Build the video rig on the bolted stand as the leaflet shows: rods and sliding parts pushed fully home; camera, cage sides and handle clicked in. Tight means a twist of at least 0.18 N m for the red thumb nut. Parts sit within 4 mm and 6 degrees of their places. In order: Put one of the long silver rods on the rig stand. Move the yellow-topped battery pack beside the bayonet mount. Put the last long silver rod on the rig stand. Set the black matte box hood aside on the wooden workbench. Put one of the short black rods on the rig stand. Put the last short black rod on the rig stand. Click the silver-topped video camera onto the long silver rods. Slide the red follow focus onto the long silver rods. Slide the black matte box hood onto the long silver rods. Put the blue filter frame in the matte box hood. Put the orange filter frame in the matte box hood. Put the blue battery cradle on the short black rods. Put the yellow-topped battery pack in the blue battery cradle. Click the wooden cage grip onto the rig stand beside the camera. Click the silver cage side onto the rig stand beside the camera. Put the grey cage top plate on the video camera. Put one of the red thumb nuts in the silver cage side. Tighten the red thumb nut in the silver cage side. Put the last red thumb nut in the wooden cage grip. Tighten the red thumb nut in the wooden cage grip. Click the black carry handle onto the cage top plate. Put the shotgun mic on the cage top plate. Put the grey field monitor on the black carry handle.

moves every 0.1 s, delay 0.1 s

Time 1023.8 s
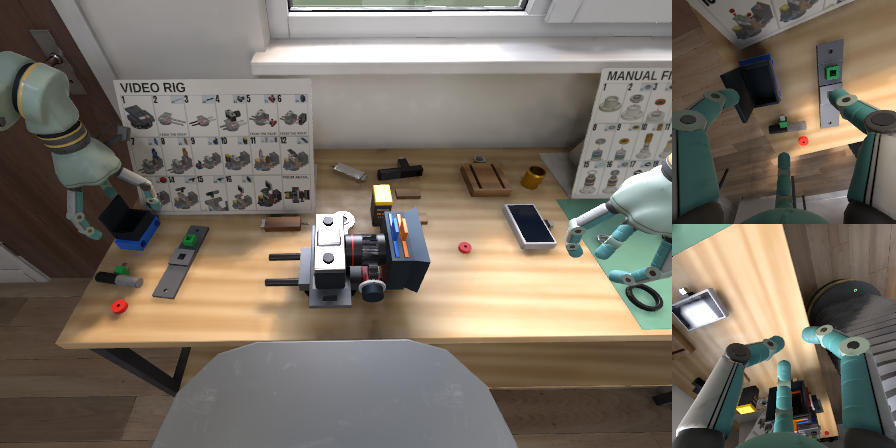C550 R597590312500600500425500434032t500492647i528516647m473516647e641542257 L393607351500600499598500517111t500563646i555468646m445469647e373534284 E499549

L498506512500517500500
L499510512500516500500
L499516510500514500500
L499521507500510500500
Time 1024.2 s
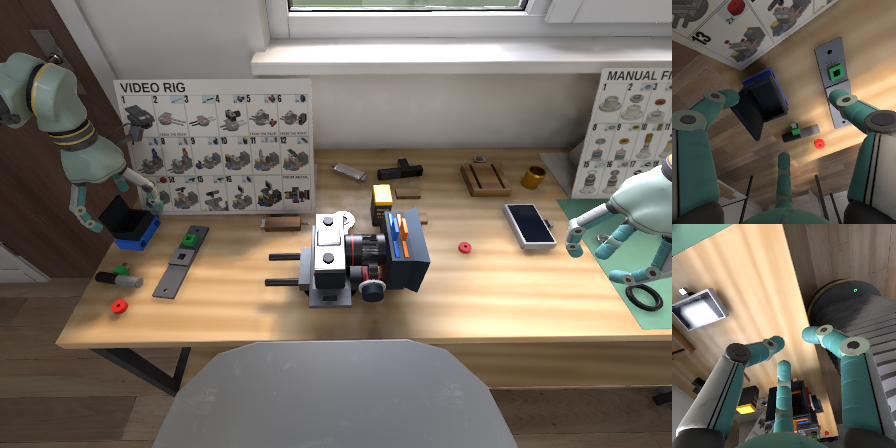C550 R597590311500600500425500434032t500492647i528516647m473516647e641542257 L393609355500600499600500497111t500563646i555468646m445469647e376535288 E499549

L499521503
L500515500
hold
hold
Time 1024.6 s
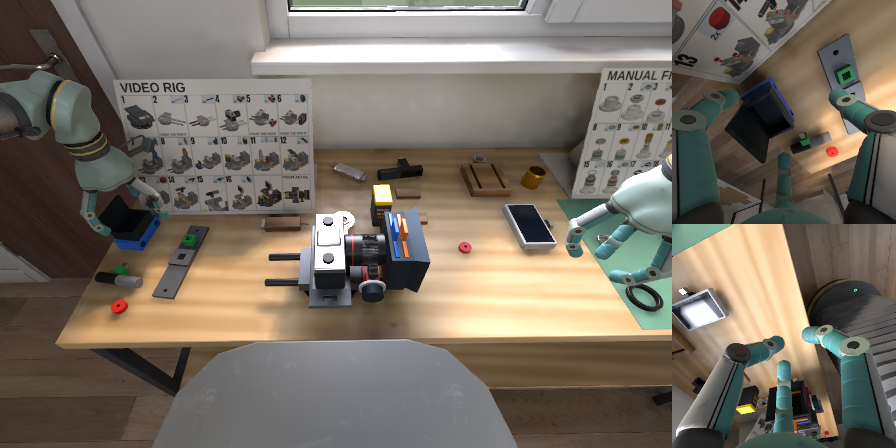C550 R597590311500600500425500434032t500492647i528516647m473516647e641542257 L393616357500600499599500488111t500563646i555468646m445469647e378539291 E499549

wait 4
L499499499
hold
hold
hold
L498510498501500500500
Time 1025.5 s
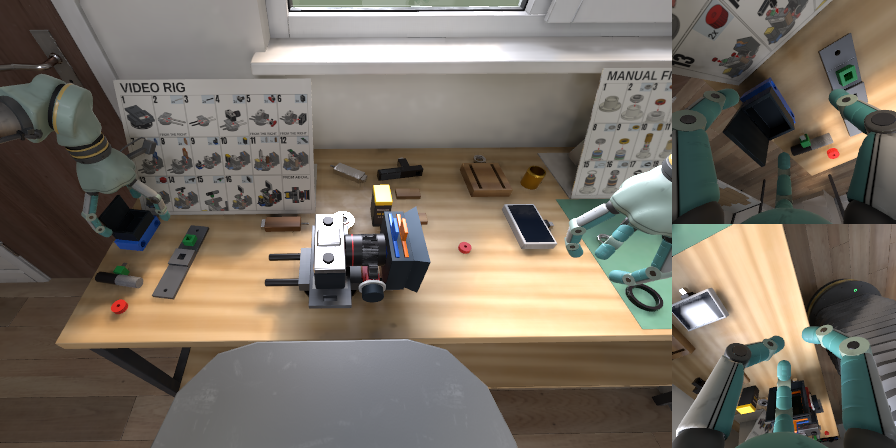C550 R597590311500600500425500434032t500492647i528516647m473516647e641542257 L392617357500600499599500488111t500563646i555468646m445469647e378540291 E499549

L496521498
L496529498
L497529498
L499526499
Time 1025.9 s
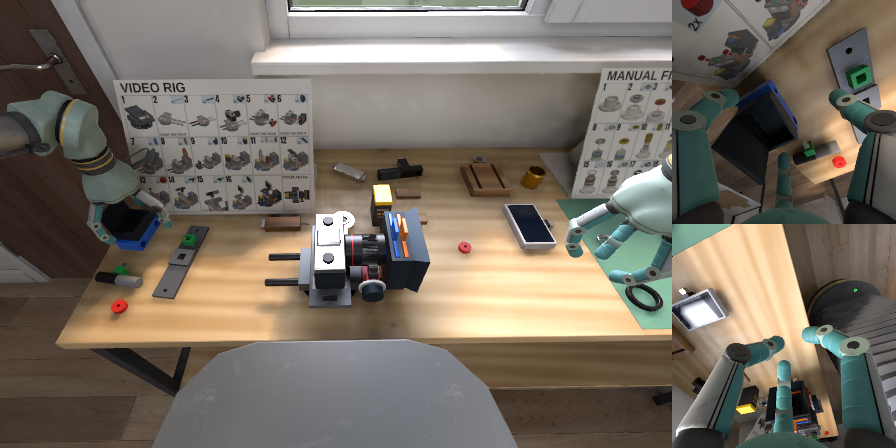C550 R597590311500600500425500434032t500492647i528516647m473516647e641542257 L391624357500600500599500488111t500563646i555468646m445469647e377543291 E499549

L499522499
L500514499
hold
hold
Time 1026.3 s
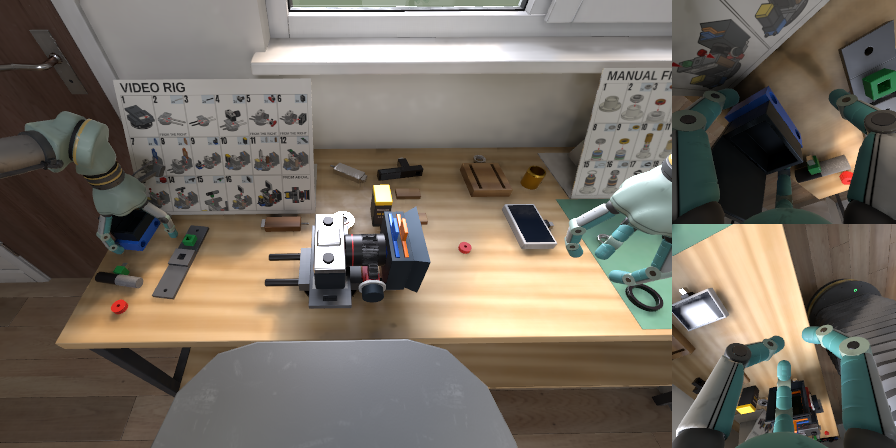C550 R597590311500600500425500434032t500492647i528516647m473516647e641542257 L391632357500600500599500488111t500563646i555468646m445469647e378548292 E499549

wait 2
Lt500489500i492504500m507504500
Lt500486500i489506500m510506500
Li489506500m510506500
Lt500499500i495503500m504502500
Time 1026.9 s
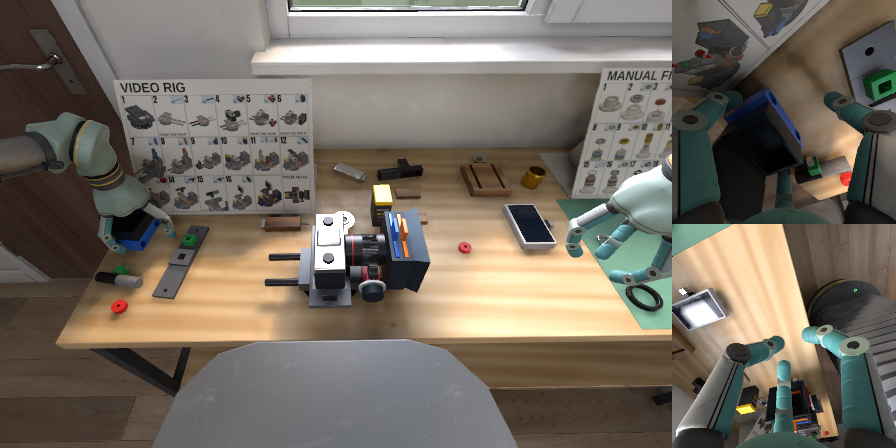C550 R597590311500600500425500434032t500492647i528516647m473516647e641542257 L391632357500600500599500488094t500552647i549472646m451472647e378548292 E499549

Lt500489499i478512498m522511498
Lt500473494i459522488m541522488
Lt500462488i448528477m552528477
Lt500510501i498497500m503498500
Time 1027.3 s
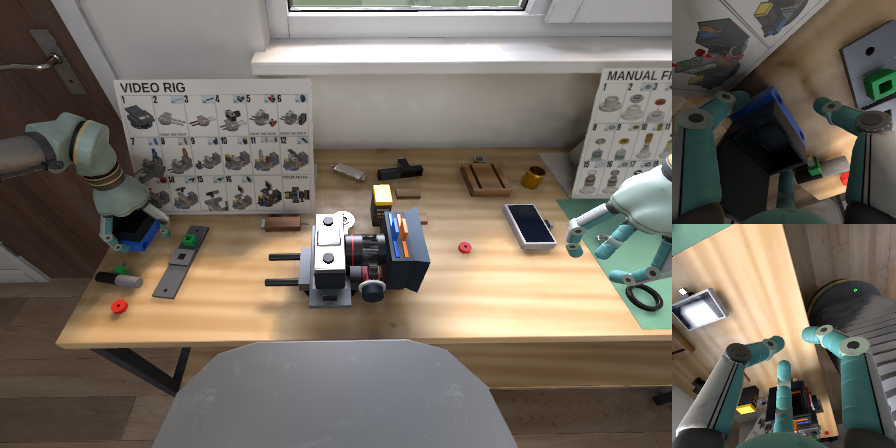C550 R597590311500600500425500434032t500492647i528516647m473516647e641542257 L391632357500600500599500488078t500540645i547480646m453480647e378548292 E499549

Li498489501m504488501
Lt500527505i497487501m505486501
Lt500510501i495492500m507491500
Lt500502500i493494500m507495499
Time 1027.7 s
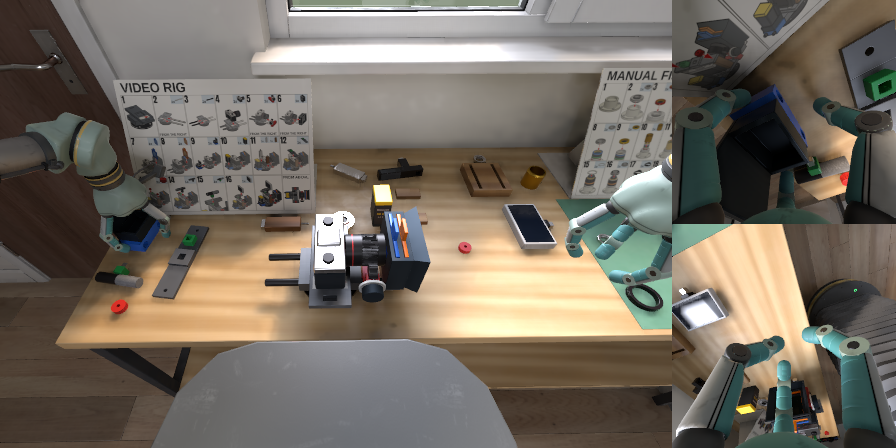C550 R597590311500600500425500434032t500492647i528516647m473516647e641542257 L391632357500600500599500488087t500548646i549477646m452476647e378548292 E499549

Lt500498500i491495500m508497499
Li490497500m509500500
Li489499500m510502500
Li489501500m511503500
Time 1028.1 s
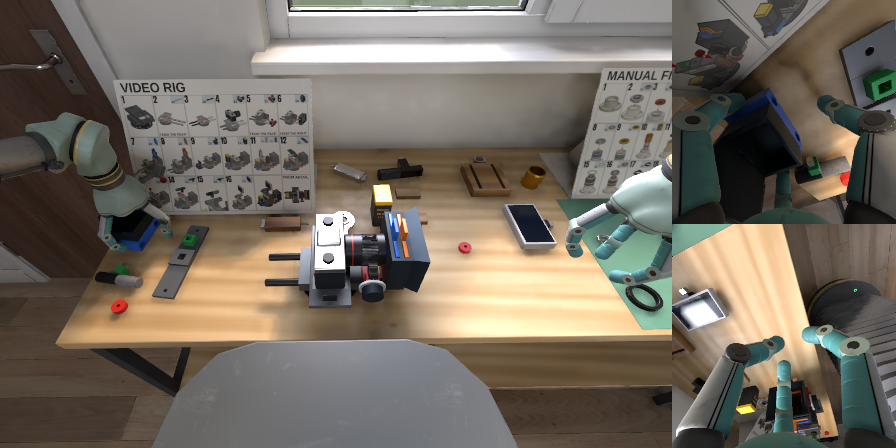C550 R597590311500600500425500434032t500492647i528516647m473516647e641542257 L391632357500600500599500488092t500550646i548471647m452470646e378548292 E499549

Li488503500m513504500
Li487504499m514505499
Li486505499m514505499
Li485505499m515505499
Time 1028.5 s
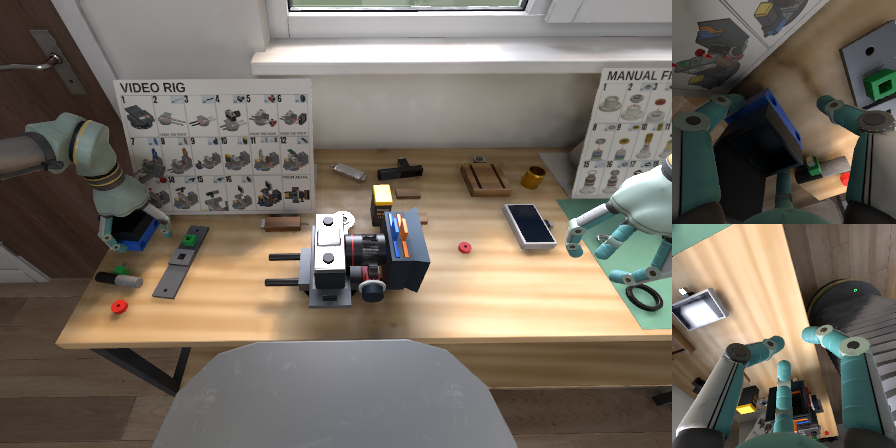C550 R597590311500600500425500434032t500492647i528516647m473516647e641542257 L391632357500600500599500488091t500550647i547470647m452472647e378548292 E499549

Li485506499m516505499
Li484506499m517505499
Li483506499m518505499
Li482505499m518505499
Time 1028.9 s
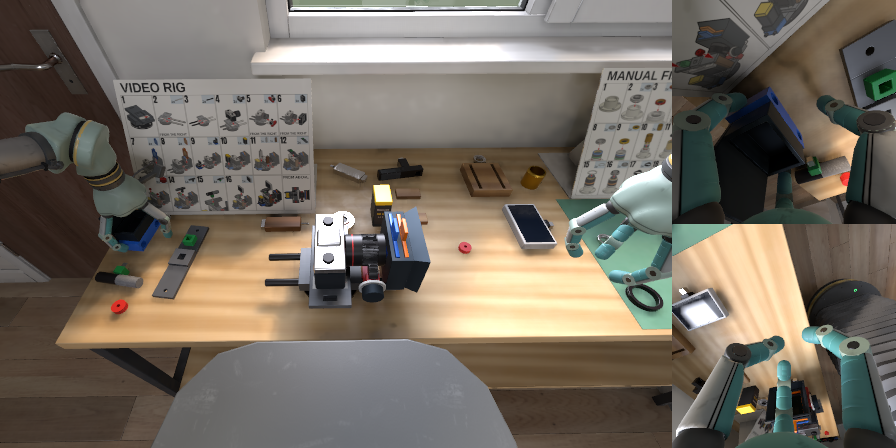C550 R597590311500600500425500434032t500492647i528516647m473516647e641542257 L391632357500600500599500488089t500550647i548473646m453474646e378548292 E499549

Li481505498m519504498
Li480505498m520504498
Li479505498
Lm521504498
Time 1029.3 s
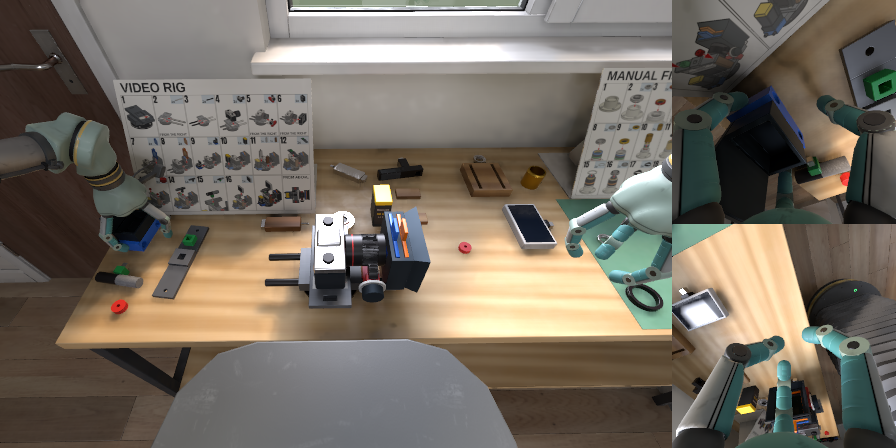C550 R597590311500600500425500434032t500492647i528516647m473516647e641542257 L391632357500600500599500488088t500550647i547475646m453475647e378548292 E499549

Li478505498m522504498
L500492499i477504497m523504497
L500481499i476504497m524504497
L500471499
L500467499i475504497m525504497
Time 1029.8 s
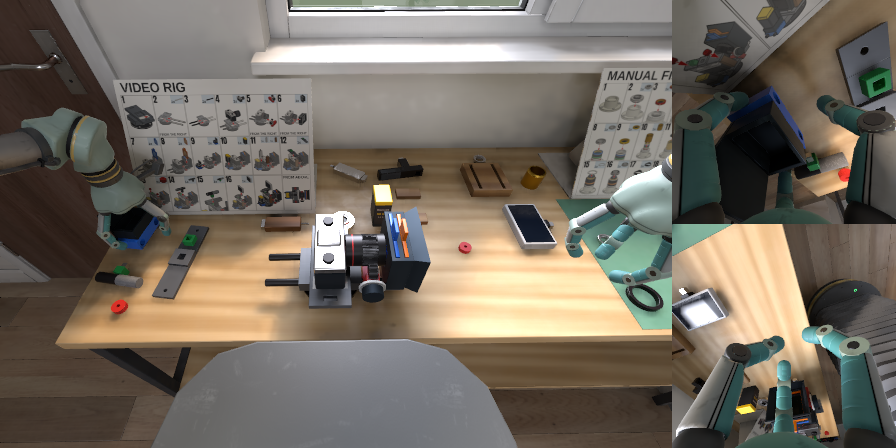C550 R597590311500600500425500434032t500492647i528516647m473516647e641542257 L391629357500600500599500488088t500550647i547475647m453475647e378547292 E499549

L500473498i474504496m526504496
Li473504496m527504496
L500493499
Li472504496m528504496
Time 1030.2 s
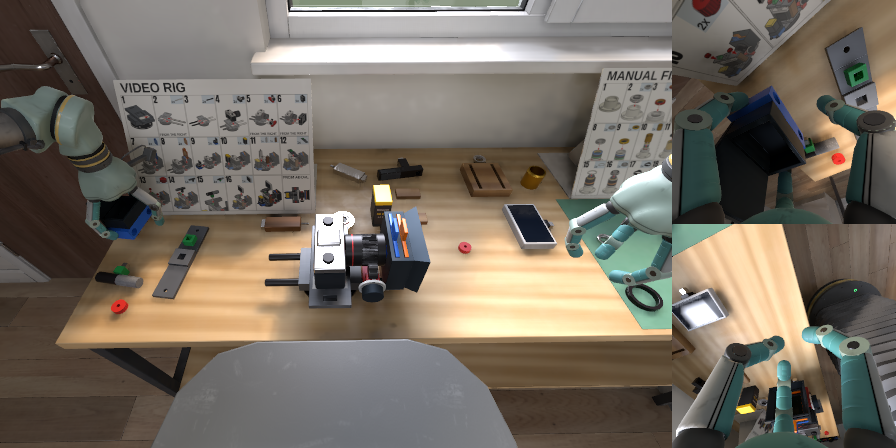C550 R597590311500600500425500434032t500492647i528516647m473516647e641542257 L391621357500600500599500488088t500550647i547475647m453475647e377542290 E499549

Li471504496m529504496
Li470504495m529505495
Lm530505495
Li469505495m531505495
Li468505495
Li468505494m532505494
L504499497500492500500i467505494m533505494
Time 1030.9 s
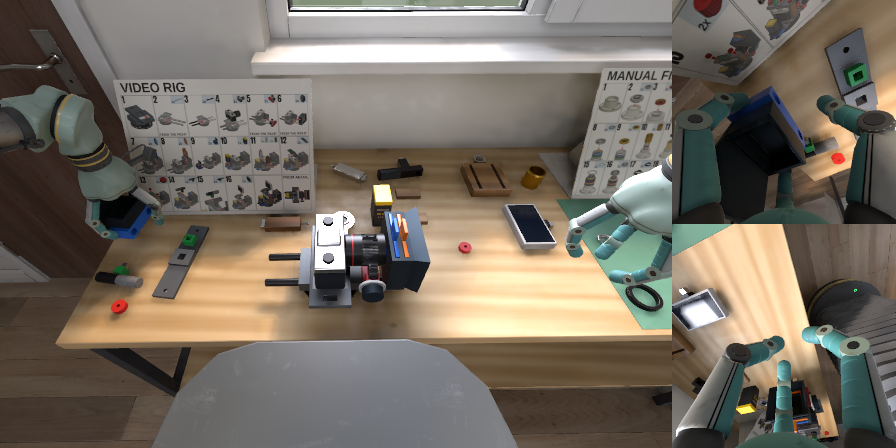C550 R597590311500600500425500434032t500492647i528516647m473516647e641542257 L391621357500600500599500488088t500550647i547475647m453475647e377542290 E499549

L511499493500480500500i466505494m534505494
L519500489500468500500m534505493e500499500
L524500486500460500500i465505493m535505493e499497498
L525501485500457500500m536505493e499500499
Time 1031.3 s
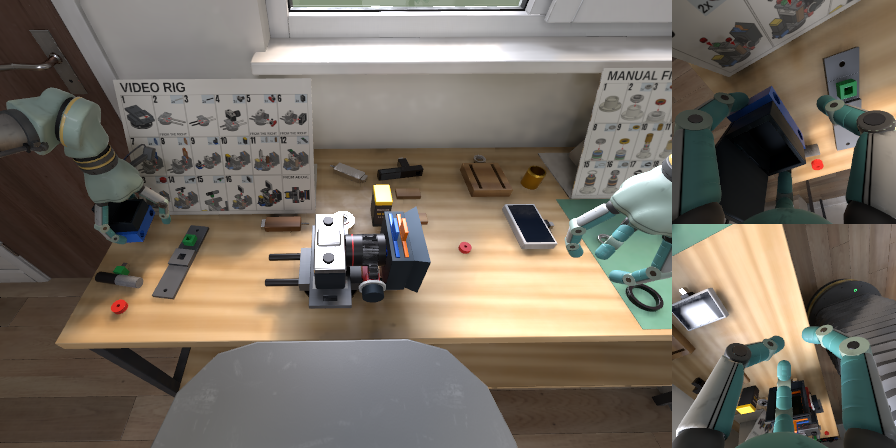C550 R597590311500600500425500434032t500492647i528516647m473516647e641542257 L395621355500600500599500514088t500550647i547475647m453475647e376542290 E499549

L525500486500457500500i464505493m536505492
L524501486500459500500i463505492m537505492
L522501488500462500500m538506492
L520501488500465500500i462505492
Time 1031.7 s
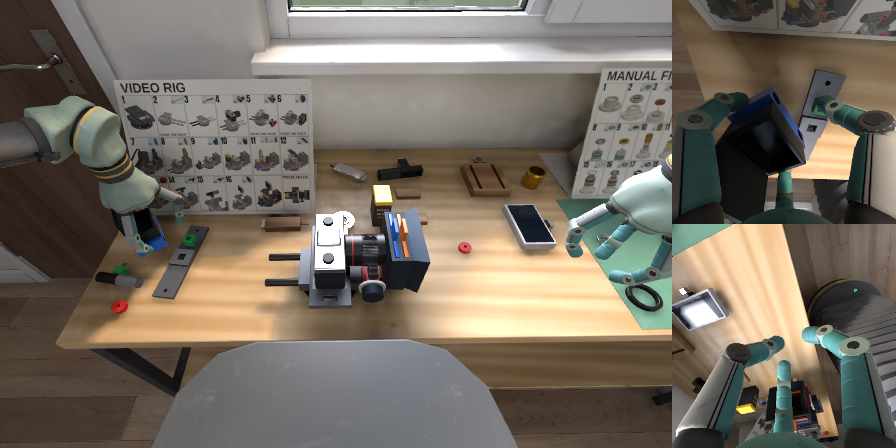C550 R597590311500600500425500434032t500492647i528516647m473516647e641542257 L404622350500600500580500560088t500550647i547475647m453475647e376542289 E499549

L518500489500468500500i461505491m539506491
L517500490500470500500
L516499491500473500500i460506491m540506490
L515499492500475500500m541506490
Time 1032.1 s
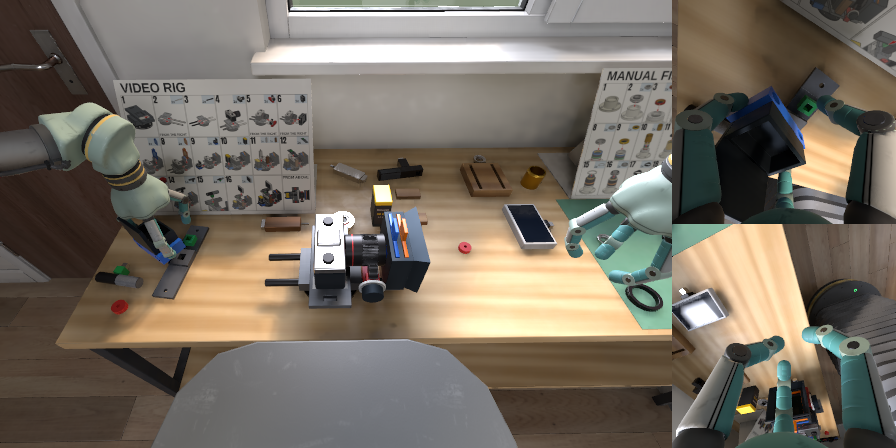C550 R597590311500600500425500434032t500492647i528516647m473516647e641542257 L410623347500600500551500586088t500550647i547475647m453475647e375543289 E499549

L514500492500476500500i459506490
L514500492500476500500m542506489
L514500491500475500500i458506490m542507489
L514500491499474500500i457506489m543507489
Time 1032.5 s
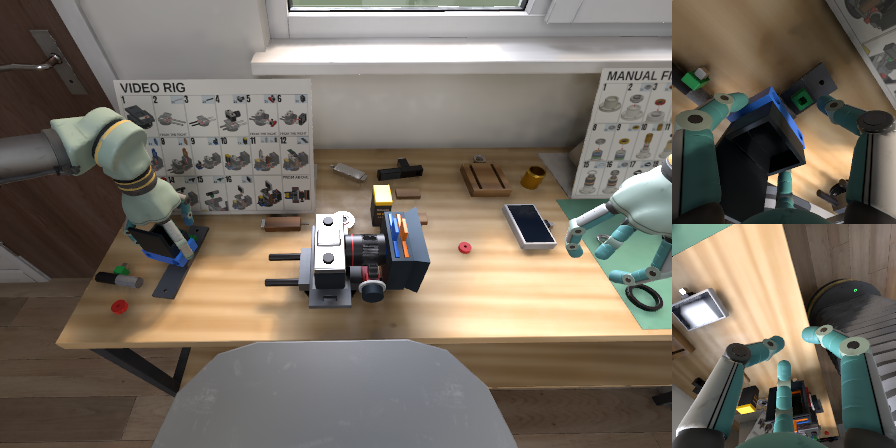C550 R597590311500600500425500434032t500492647i528516647m473516647e641542257 L416623344500600500523500597088t500550647i547475647m453474646e376545289 E499549

L515500491499474500500
L515500491500474500500m544507488
L514500491500475500500i456507488
L514499491500476500500i455507488m545507488
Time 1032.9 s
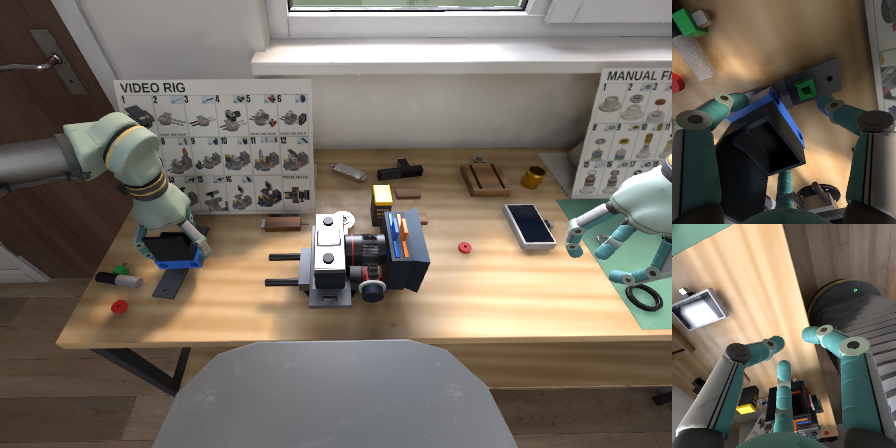C550 R597590311500600500425500434032t500492647i528516647m473516647e641542257 L421624342500600500492500600088t500550647i546474646m453475646e376546290 E499549

L513499492500476500500
L513500492500476500500m546507488
L513500492500476499500i454507487e504502505
L514500492500477500500m546507487e505502505
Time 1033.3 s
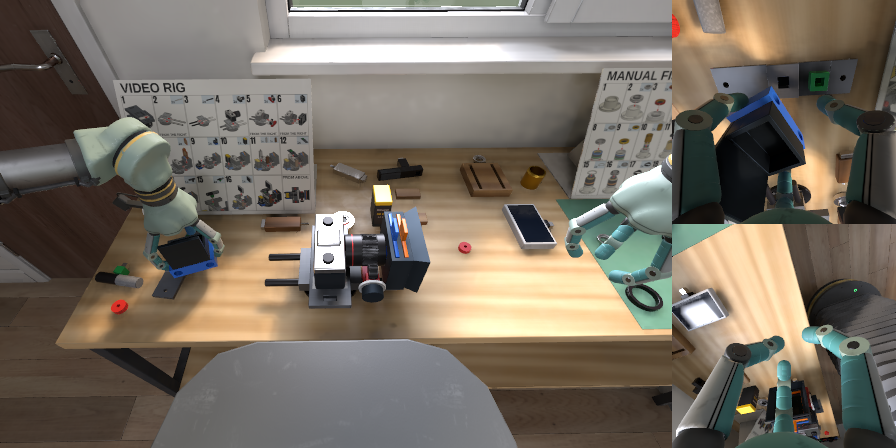C550 R597590311500600500425500434032t500492647i528516647m473516647e641542257 L426624339500600500463500593088t500550647i546474647m453474647e377548291 E499549

L514499492500476500500
L515500491500474500500
L516500490500471500500m547506487
L518500489500469500500
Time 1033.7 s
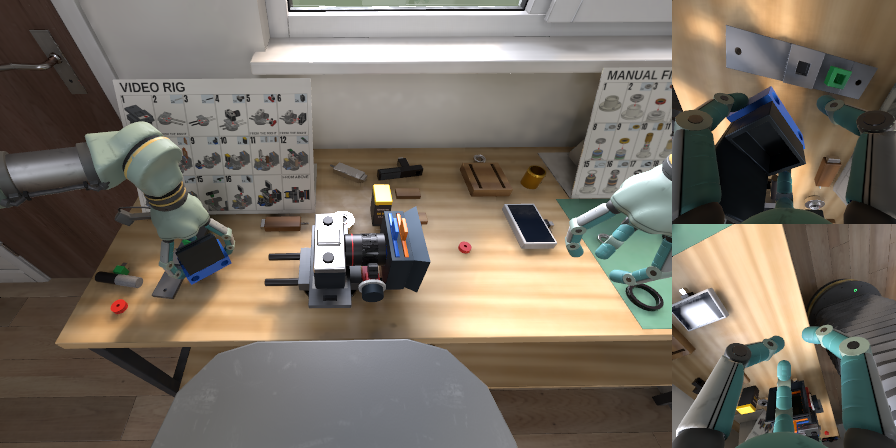C550 R597590311500600500425500434032t500492647i528516647m473516647e641542257 L431624336500600500437500578088t500550647i546474646m453474646e378549292 E499549

L519500489499466500500i454506487
L521500488499463499500i453506487
L523501487500460499500
L524501487500459500500
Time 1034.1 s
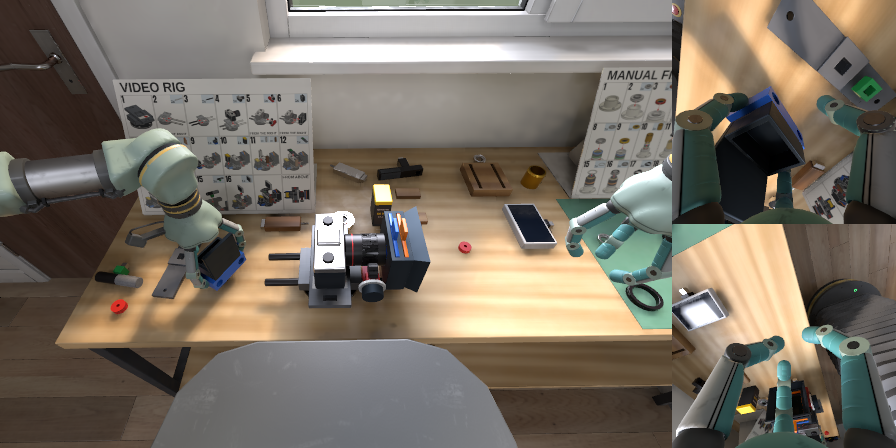C550 R597590311500600500425500434032t500492647i528516647m473516647e641542257 L438625333500600499411501545088t500550647i546474646m454474646e380552294 E499549

L523501487500460500500i453506487
L524501489500468500500m547506487
L526500493500480500500
L522499496500490500500
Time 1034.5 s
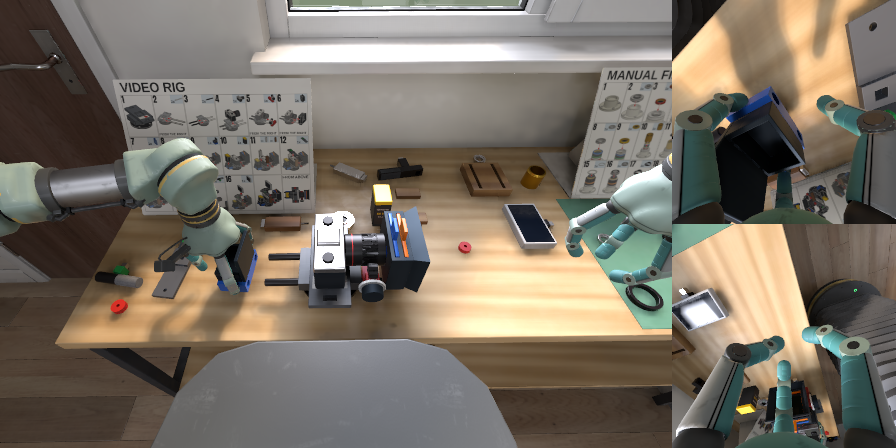C550 R597590311500600500425500434032t500492647i528516647m473516647e640542257 L446626329500600499400500502088t500550647i546474646m454474646e383557297 E499549

L513498499
L505498499500499499500i453505487
hold
hold
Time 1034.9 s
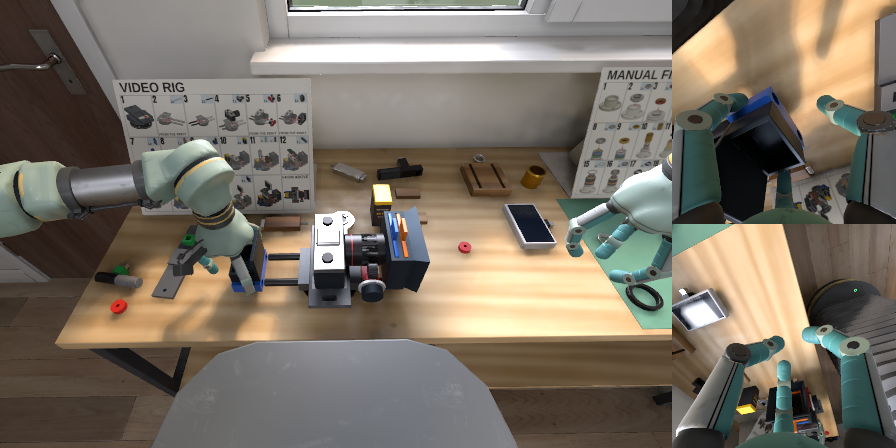C550 R597590311500600500425500434032t500492647i528516647m473516647e640542257 L451626328500600499400500497088t500550647i546474646m453474646e387559300 E499549

hold
hold
L501499500500500501500
L504500501
L507499501501501501500
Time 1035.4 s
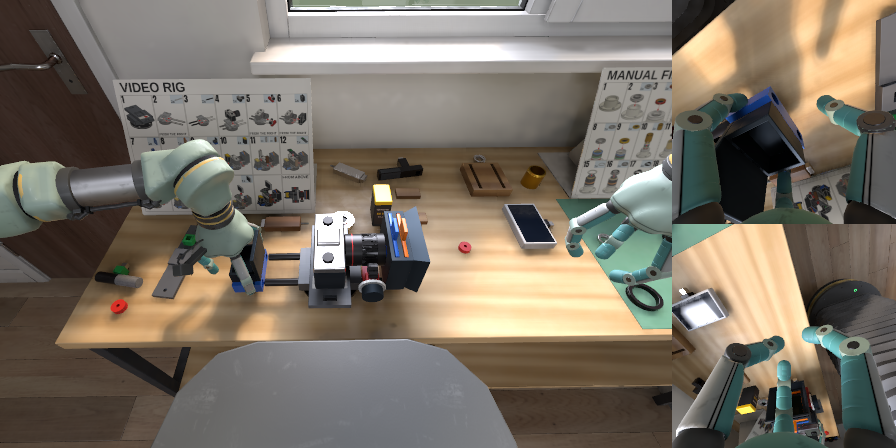C550 R597590311500600500425500434032t500492647i528516647m473516647e640542257 L451626329500600499400500497088t500550647i546473647m453474646e387559300 E499549

L507499500m548505487
L505498499
hold
hold
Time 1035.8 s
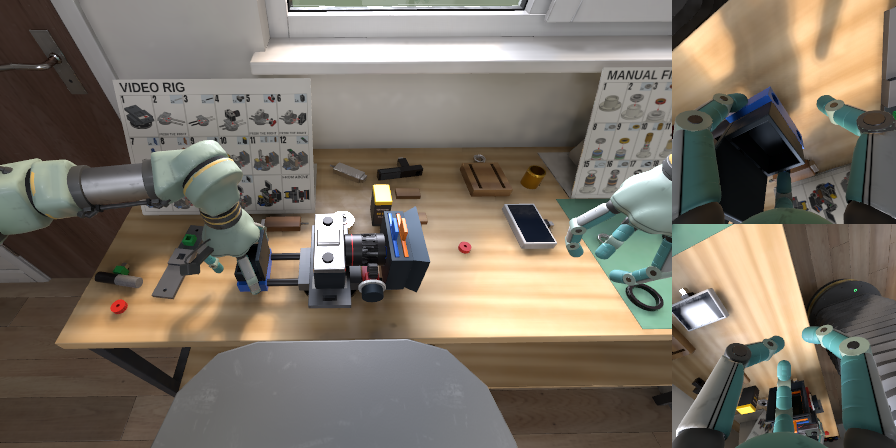C550 R597590311500600500425500434032t500492647i528516647m473516647e640542257 L454626329499600500400499498089t500550647i546473647m453473647e390559302 E499549

hold
L509499499
L520499499m547507487
L528498499e524501516
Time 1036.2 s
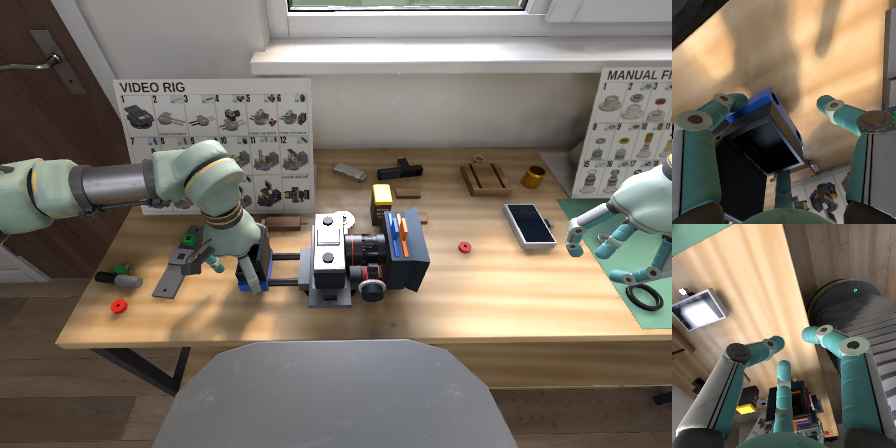C550 R597590311500600500425500434032t500492647i528516647m473516647e641542257 L454626329499600500400499498089t500550647i546473647m453472647e390559302 E499549

L530498500e525501516
L527498500e523501514
L523498499e521500512
L517498499e517501509
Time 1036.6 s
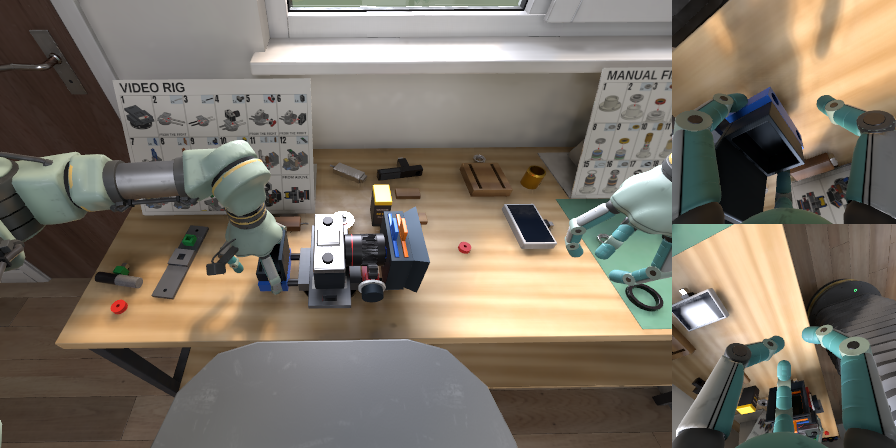C550 R597590311500600500425500434032t500492647i528516647m473516647e640542257 L464626329499600500400499498089t500550647i546473647m453472647e398559307 E499549

L512498499m547508487
hold
Li453505487
L503498499
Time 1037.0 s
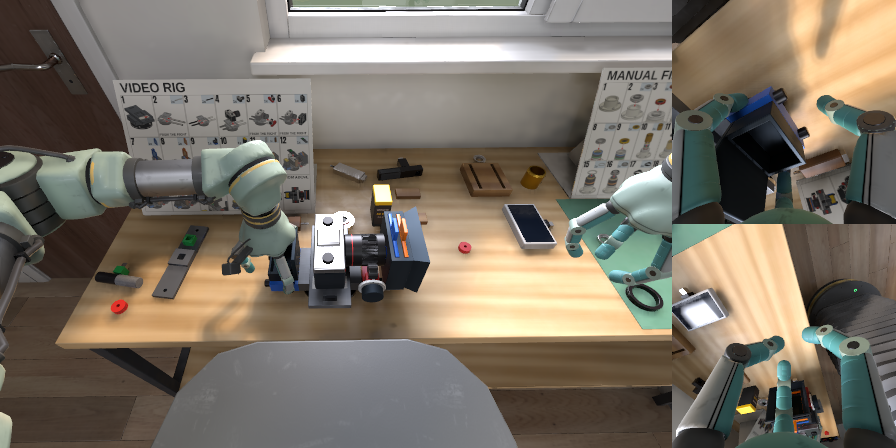C550 R597590311500600500425500434032t500492647i528516647m473516647e641542257 L469626329499600500400499497088t500550647i546474647m453474647e403560310 E499549

hold
hold
Lt500514500i512493500m487492500
Li518489498m483489498
Li521486497m479486497
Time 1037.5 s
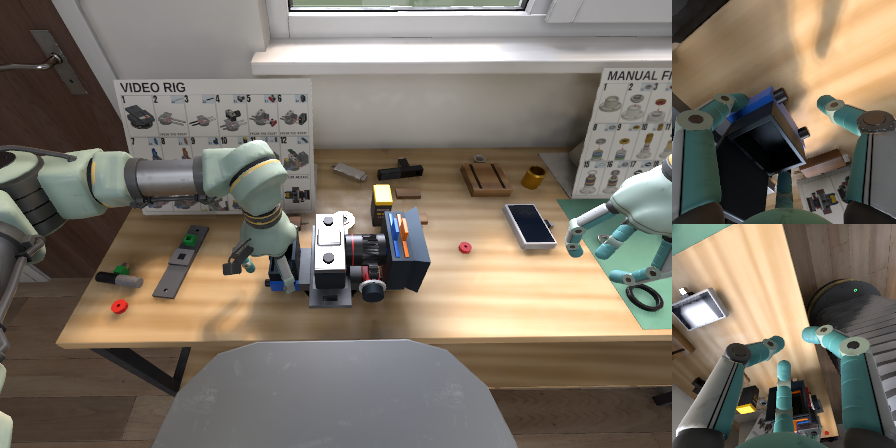C550 R597590311500600500425500434032t500492647i528516647m473516647e641542257 L469626329499600500400499498091t500552647i547475647m452474647e403560310 E499549

Li513492497m488493497
Li498501500m502501500
Li492505502m509505502
Li491505502m509505502
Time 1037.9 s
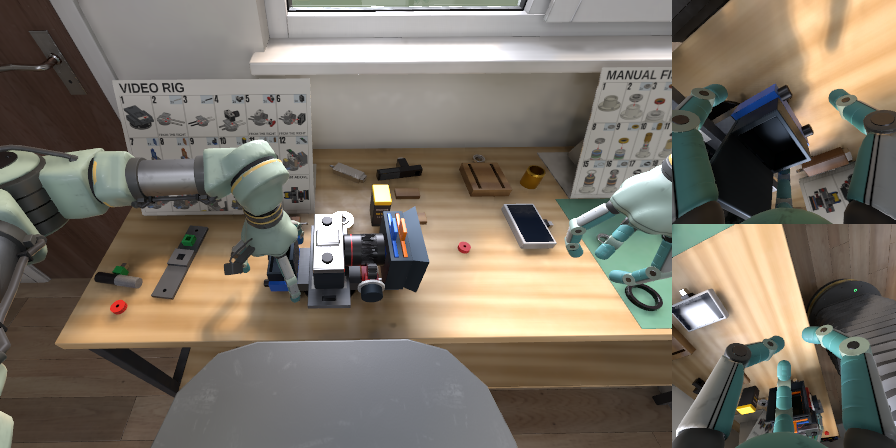C550 R597590311499600500425500434032t500492647i528516647m473516647e640542257 L470626329499600500400499498125t500563647i564463645m436463645e403560310 E499549

hold
Lm503502500
Li499501500
hold
hold
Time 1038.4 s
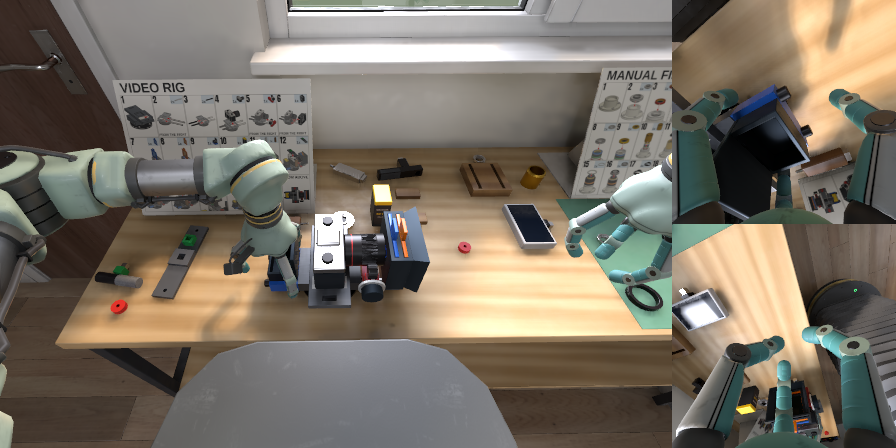C550 R597590311500600500425500434032t500492647i528516647m473516647e640542257 L470626329499600500400499498111t500564647i555468647m445468647e403560310 E499549

hold
L497493499
L495486499
L495476499
L497470499
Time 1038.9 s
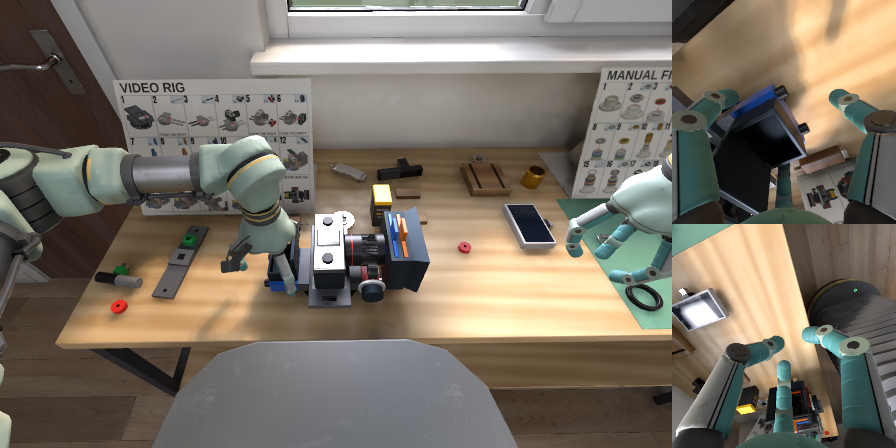C550 R597590311500600500425500434032t500492647i528516647m473516647e640542257 L469623329499600500400499498111t500564647i555468647m445468647e402559310 E499549

L499469499
L499472499
L499482499
L499490499
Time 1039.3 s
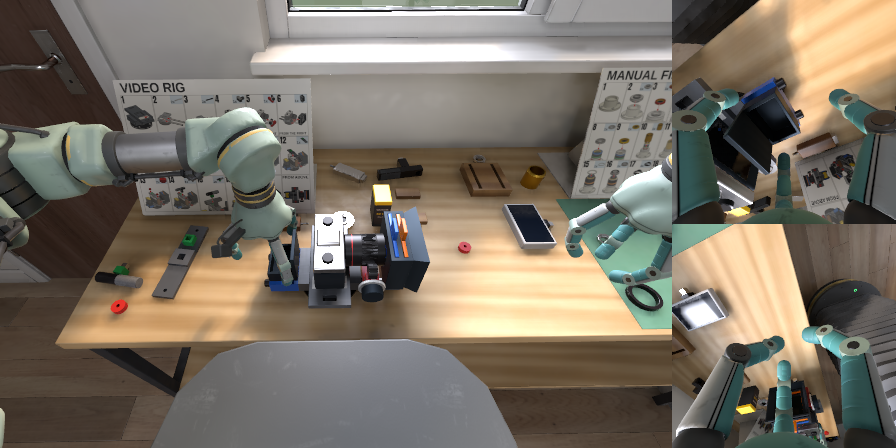C550 R597590311500600500425500434032t500492647i528516647m473516647e640542257 L469613329499600500400499498111t500564647i555468647m445468647e401552310 E499549

hold
hold
hold
R488499508t500489500i493496500m506496500 L488496495500503500500
R476500517t500476500i501500500m499500500 L475492492500506500500
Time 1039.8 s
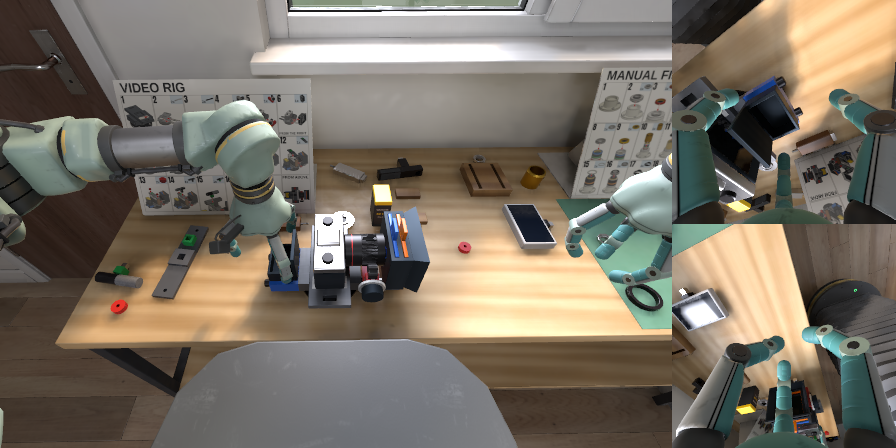C550 R597590311500600500425500434032t500492647i528516647m473516647e640542257 L469612329499600500400499498111t500564647i555468647m445468647e401551310 E499549

R461501529500497500500t500470500i509505500m491505500 L459487488500511500500
R453502535500492500500t500471500i517510500m483510500 L450485485500514499500
R451502536500479500500 L444483482500515500500
R455501533501466500500 L443482481500516500500
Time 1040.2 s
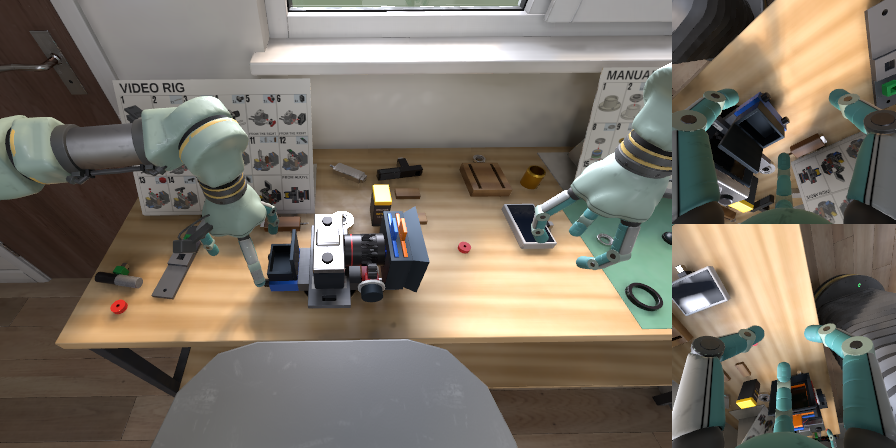C550 R586591320500600500427500432061t500461647i533519647m467519647e635541271 L457609326500600500400500509111t500564647i555468647m445468647e391548303 E499549

R459501530501454500500 L443481481500516500500
R461501528501447500500 L443481481499516500500
R462501528501444500500 L442481481499516500500
R462502528500443501500 L442481481500516500500
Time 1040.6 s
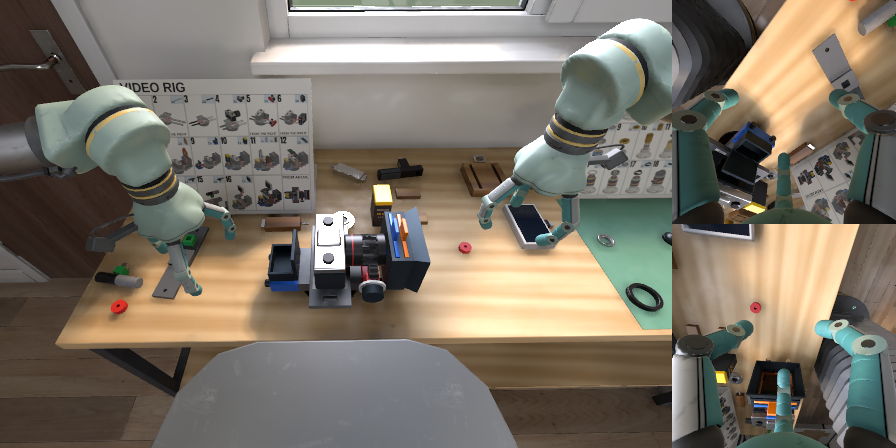C550 R571592332500600500468500405079t500453647i541524647m459524647e625539287 L438603320500600500404500528111t500564647i555468647m445468647e375543288 E499549

R462503529500443501500 L443481482500516500500
R462504529501443501500 L443481482500516500500
R463506528501443500500 L444482482500516501500
R464507528501444500500 L445482482500516501500
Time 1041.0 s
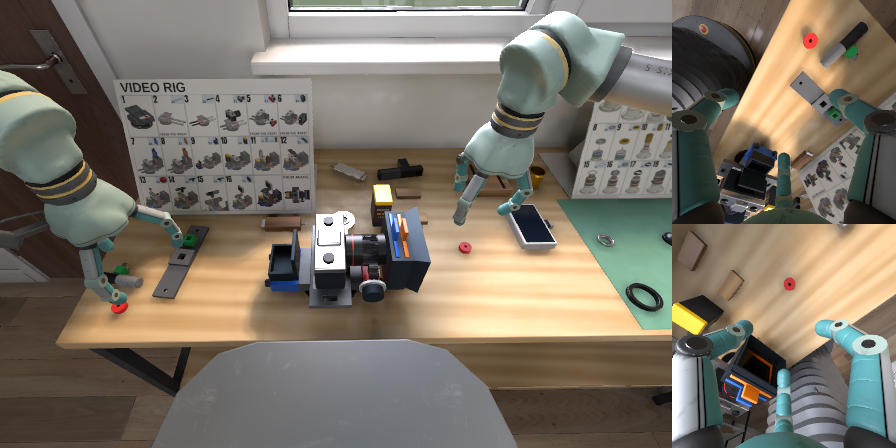C550 R558593342500600499536499407079t500453647i541524647m459524647e614536299 L417596313501600500411501546111t500564647i555468647m445468647e363540269 E499549

R466508526501447500500 L453484484500514501500
R468507524501451501500 L462487487500511500500
R473506521500457501500 L478492492500507500500
R477505518500463501500 L490495496
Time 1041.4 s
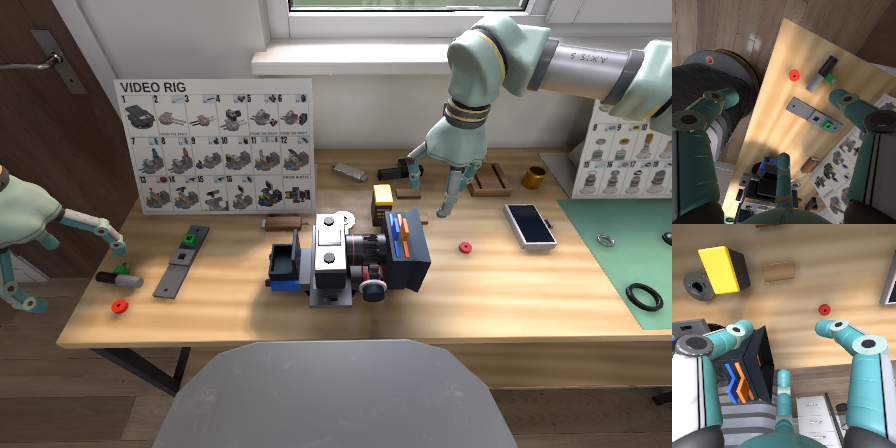C550 R545596352500600500585500448079t500453647i541524647m459524647e601534308 L400591308501600500420500560111t500564647i555468647m445468647e357540253 E499549

R478505517501469500500
R476506519501473500500
R467508525501479500500
R459510531500486500500
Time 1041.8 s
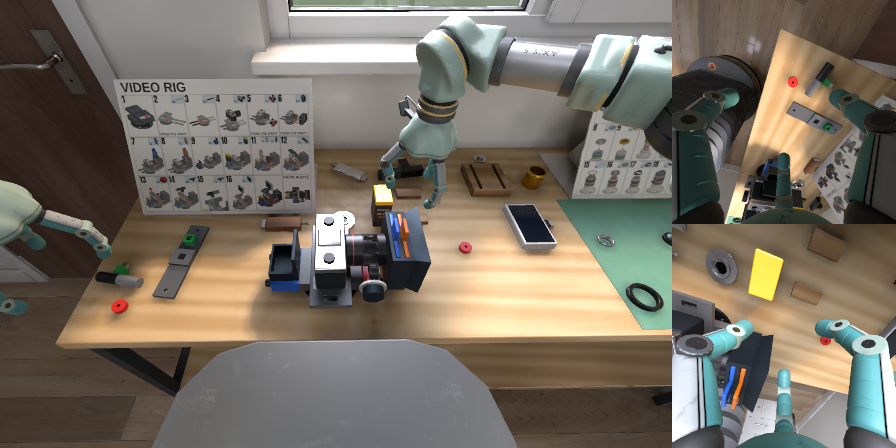C550 R537598359500600500599500487079t500453647i541524647m459524647e591534314 L397590307501600500422500563111t500564647i555468647m445468647e356541250 E499549

R458510532
R464508527
R478505516501499501500
hold
